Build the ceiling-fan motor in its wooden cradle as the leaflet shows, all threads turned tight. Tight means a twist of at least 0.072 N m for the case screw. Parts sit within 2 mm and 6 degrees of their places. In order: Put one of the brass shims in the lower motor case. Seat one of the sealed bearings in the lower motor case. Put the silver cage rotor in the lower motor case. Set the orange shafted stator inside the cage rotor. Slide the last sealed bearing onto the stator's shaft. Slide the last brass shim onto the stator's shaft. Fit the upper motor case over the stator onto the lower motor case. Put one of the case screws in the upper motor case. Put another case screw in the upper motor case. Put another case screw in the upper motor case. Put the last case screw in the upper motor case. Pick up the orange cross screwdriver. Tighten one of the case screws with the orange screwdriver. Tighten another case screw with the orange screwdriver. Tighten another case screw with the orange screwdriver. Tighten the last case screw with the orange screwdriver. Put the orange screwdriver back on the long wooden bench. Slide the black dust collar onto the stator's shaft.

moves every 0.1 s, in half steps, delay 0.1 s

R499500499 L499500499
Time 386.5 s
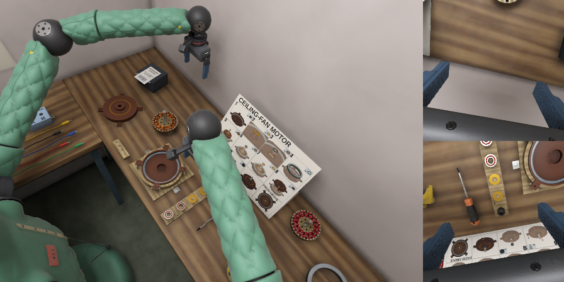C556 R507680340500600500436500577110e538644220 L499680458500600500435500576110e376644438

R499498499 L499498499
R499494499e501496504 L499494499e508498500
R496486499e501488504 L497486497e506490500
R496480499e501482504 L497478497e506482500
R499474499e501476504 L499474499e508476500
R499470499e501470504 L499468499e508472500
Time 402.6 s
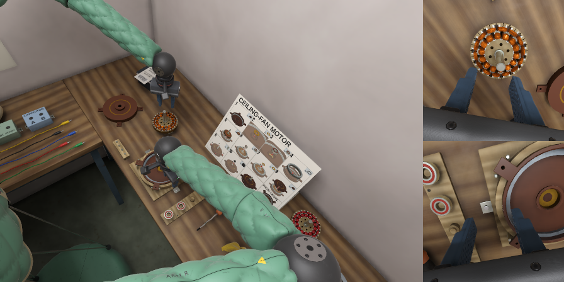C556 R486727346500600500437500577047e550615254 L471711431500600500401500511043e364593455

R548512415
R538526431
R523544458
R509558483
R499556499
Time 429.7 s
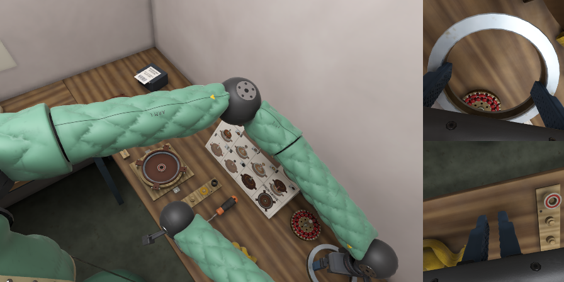C556 R494718295500600500437500578014e574628206 L609709278500600500401500511103e522613359

L409480559
L415488556e452480573
L416498555e449482571
L412504556
L408506561
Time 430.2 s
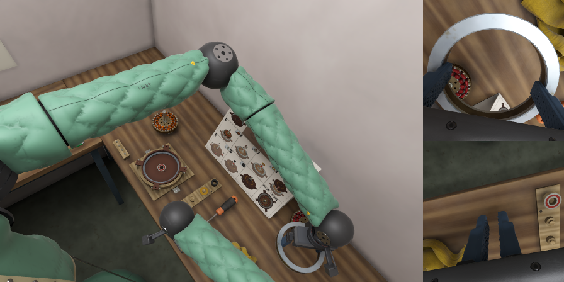C556 R494718295500600500437500578014e574628206 L586707294500600500401500511103e507608381

L405506563
L404508562
L405508561
L405508561e424492565
L407506562
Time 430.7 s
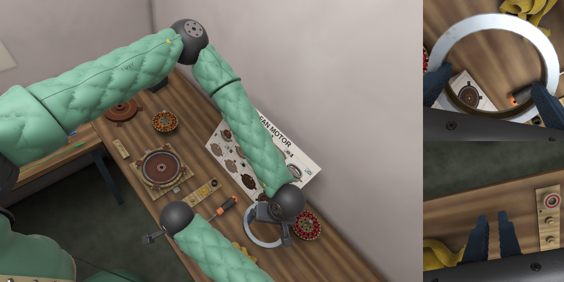C556 R494718295500600500437500578014e574628206 L561710311501600500401501511103e487606401

L404506565
L404506562
L404508562e407498554
L405508561e404498551
L405506561e399500546
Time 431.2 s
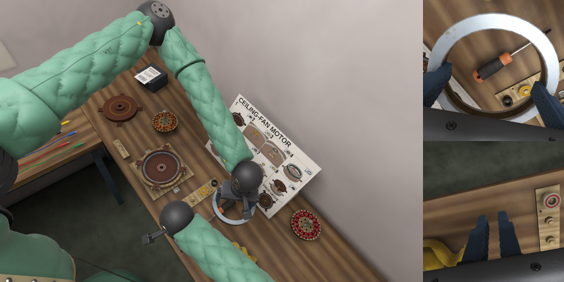C556 R494718296500600500437500578014e574627206 L535712329501600500401501511103e461606416

L402510561e392502545
L408502561e390498539
L407506559e385502535
L405506561e380502529
L404506562e373500525
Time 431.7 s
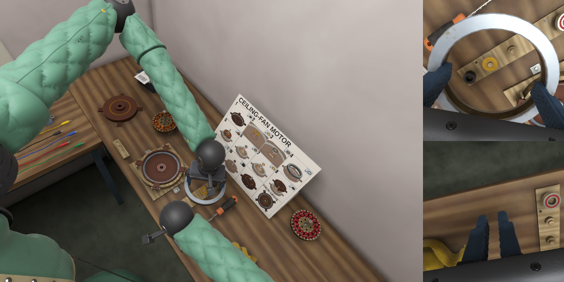C556 R494718295500600500437500578014e574628206 L507715348500600500401500511103e429607427

L407506559e374498518
L407506559e361512511
L405506561e350522503
L402506561e356510494
L407510559
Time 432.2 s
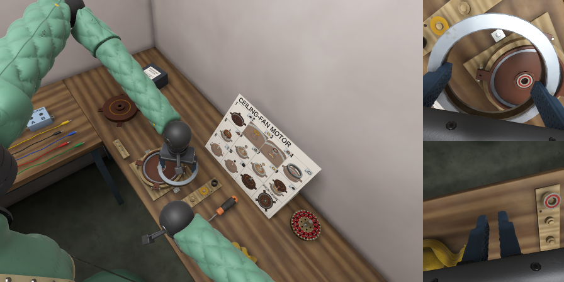C556 R494718295500600500437500578014e574628206 L481718365500600500401500511103e391609429

L422528549
L438550539
L465556521
L489550506
L499530499
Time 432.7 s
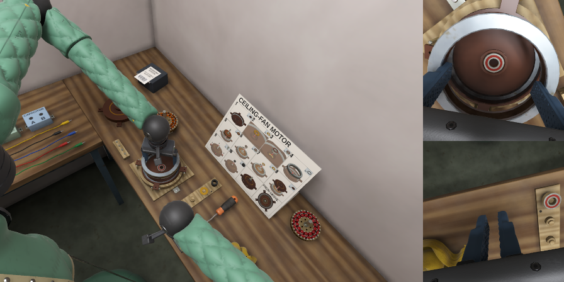C556 R494718295500600500437500578014e574628206 L471731372500600500401500511103e378611427

hold
hold
hold
hold
hold
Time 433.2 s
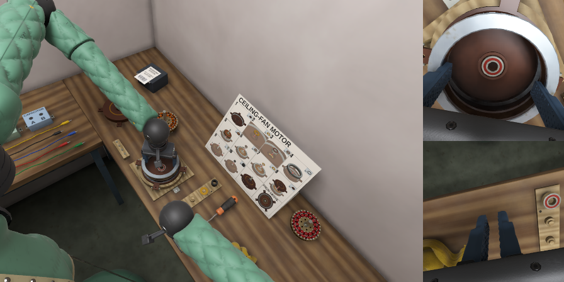C556 R494718295500600500437500578014e574628206 L470732372500600500401500511103e378611427

hold
hold
hold
L500508497
L503520497
L503522497
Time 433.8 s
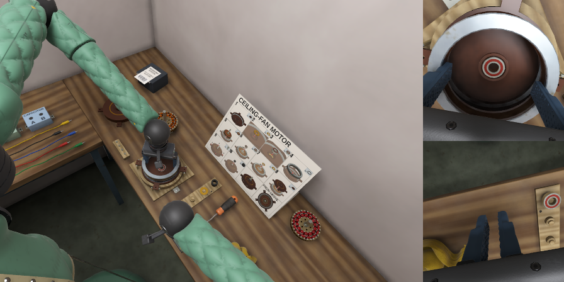C556 R494718295500600500437500578014e574628206 L471735372500600500401500511103e381612427

L500516497
L497514497
L499518499
hold
L500502497
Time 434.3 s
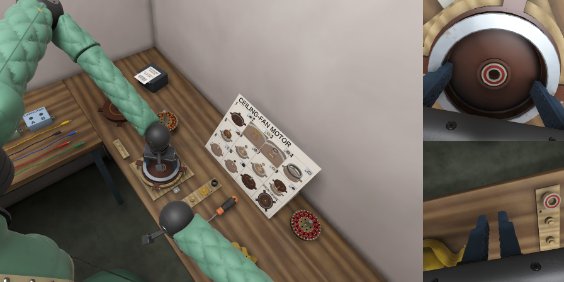C556 R494718295500600500437500578014e574628206 L471739372500600500401500511103e383613428

hold
hold
hold
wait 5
L500502497500500500490
L500502497500500500490
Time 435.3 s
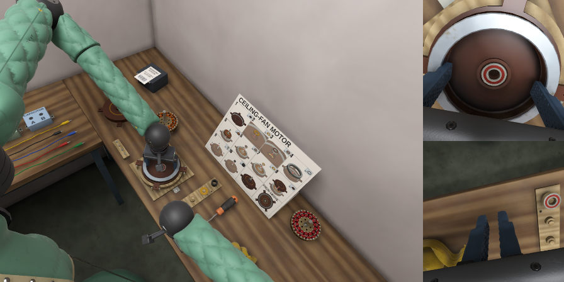C556 R494718295500600500437500578014e574628206 L471739372500600500401500510103e383613428

L500502497500500500490
L500502497500500500486
hold
hold
hold
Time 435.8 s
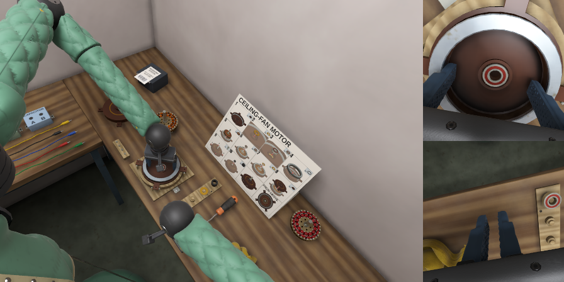C556 R494718295500600500437500578014e574628206 L471739372500600500401500510092e383613428

hold
L499492499
L499472499
L499448504500500500497
L499424518
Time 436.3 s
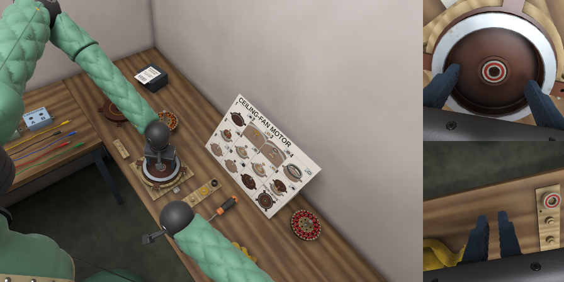C556 R494718295500600500437500578014e574628206 L471733373500600500401500510083e379612427

L496418541500500500491
L496438572
L496462595500500500492
L496472606
L494472605500500500491
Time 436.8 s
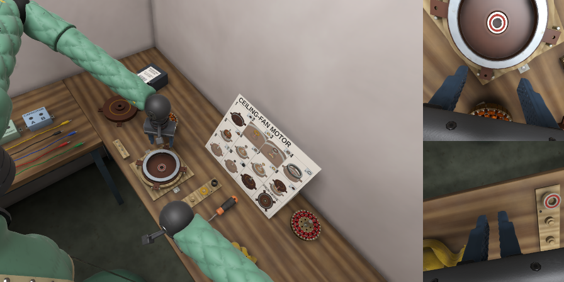C556 R494718295500600500437500578014e574628206 L470718393500600500401500511066e361608422

L493472606
L493472603503500500491
L493472606
L494478599500500500494e487504493
L496492586500500500500
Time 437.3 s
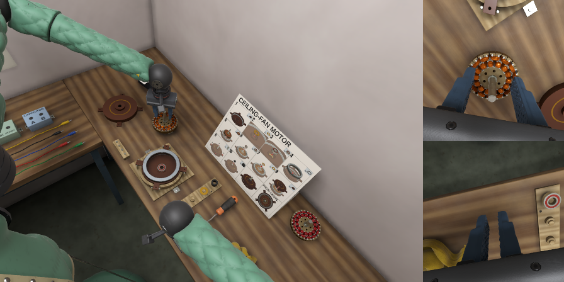C556 R494718295500600500437500578014e574628206 L469711422500600499401500511042e352608419

L496512566
L497540531
L499558507
L497560497
L499556496
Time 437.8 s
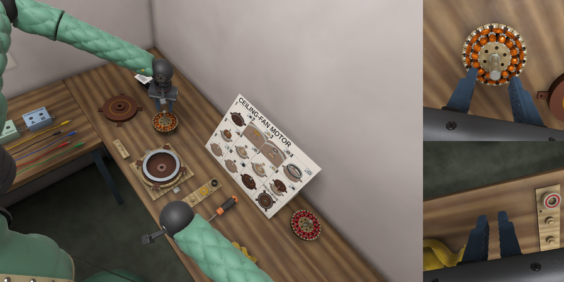C556 R494718295500600500437500578014e574628206 L468722431500600500401500511042e357608421

L499550496
L500540497
L499522499
hold
hold
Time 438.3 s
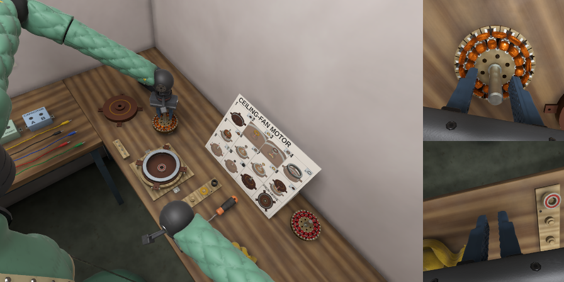C556 R494718295500600500437500578014e574628206 L468730431500600500401500511042e362609423

hold
hold
L500498497
L500498494
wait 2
L497502497
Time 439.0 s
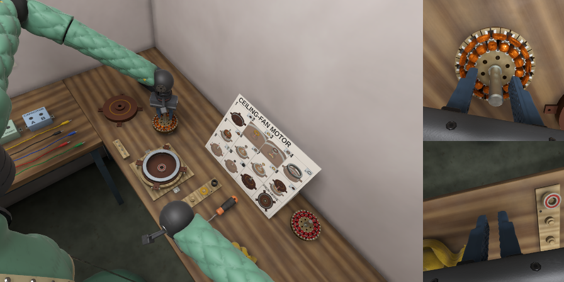C556 R494718295500600500437500578014e574628206 L468730431500600500401500511042e362609423

L497504497
L497502497
L497500497
hold
hold
L499500499501500501460
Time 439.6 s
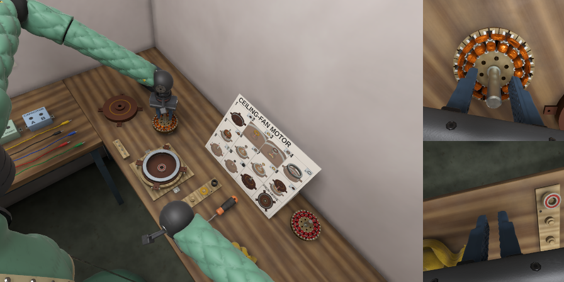C556 R494718295500600500437500578014e574628206 L468731431500600500401500511042e361609423

L499500499501500501460
L500498497500500500460
L500498497500500500475
hold
hold
L500496497
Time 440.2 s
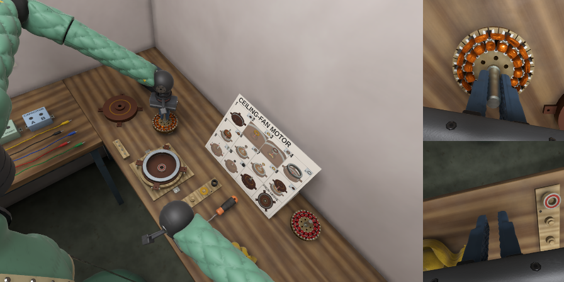C556 R494718295500600500437500578014e574628206 L468731431499600500401499511015e362609423

L500484497
L499466496
L499438493
L499416484
L501426459
L504448434e483502491
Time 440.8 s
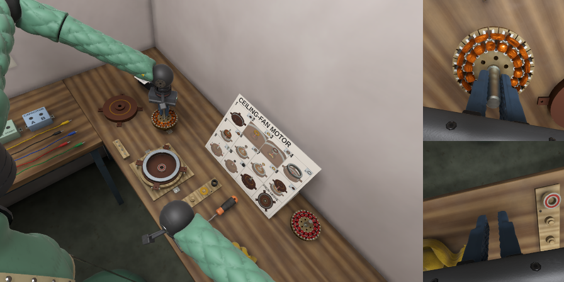C556 R494718295500600500437500578014e574628205 L468719428499600500401499511015e355607420

L504466411e494504497
L506476401e506504500
L504480397
L504478394
L503480395
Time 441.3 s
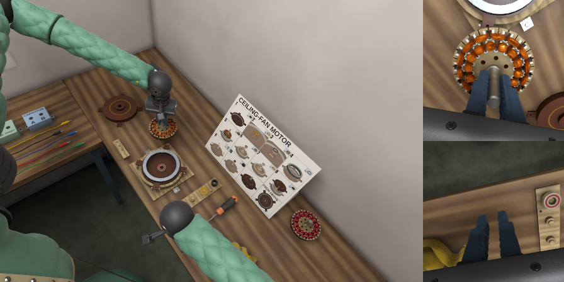C556 R494718295500600500437500578014e574628206 L469712404500600500401499511015e355608421

L504478397
L504478397
L503484404
L502504422
L500522446
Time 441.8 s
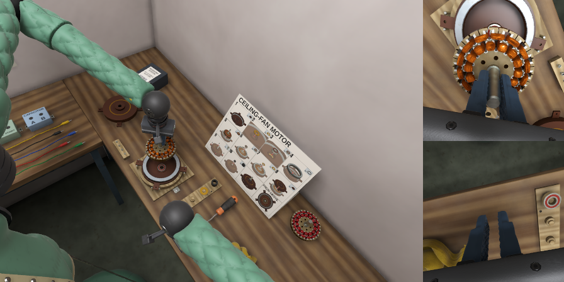C556 R494718295500600500437500578014e574628206 L470710377500600500401500511015e365608424

L499530470
L500526486
L499512496
hold
hold
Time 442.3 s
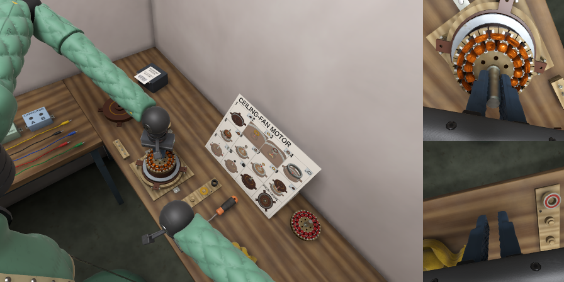C556 R494718295500600500437500578014e574628206 L471717372499600500401499511015e370610425

L499508499
L501524499501500499500
L500526497
L499518499
L497516497
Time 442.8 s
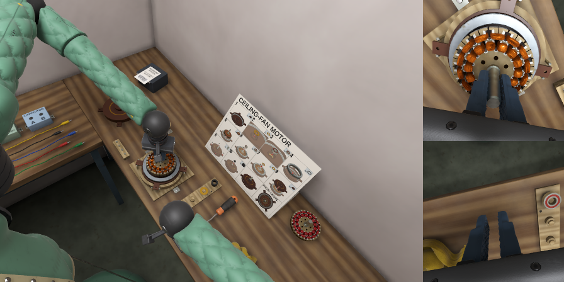C556 R494718295500600500437500578014e574628206 L471724372500600501401500511015e373611426

L497514497
L499514499
L500518503
L500520506
L500520511e517498503
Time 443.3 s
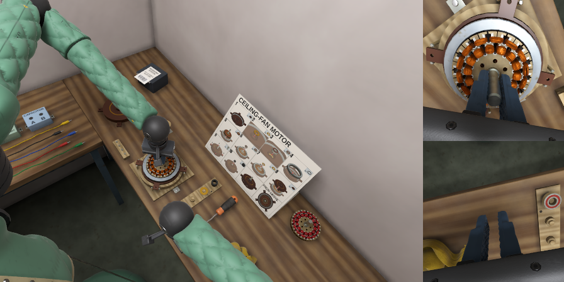C556 R494718295500600500437500578014e574628206 L471727370499600500401499511015e376612426

L500520511e508496503
L500518511
hold
L500522508
L500514508
